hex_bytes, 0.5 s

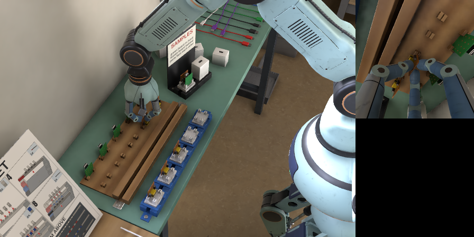R -100 986 849, 0 100 0, -90 0 43, 8, tips 0 -11 146, 11 6 146, -10 6 146. Base. Camera 1031, 0 76 65, 100 0 0

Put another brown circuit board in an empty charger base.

8008007F4800800800FFF8008BD79672177D76E8DC779767800800800
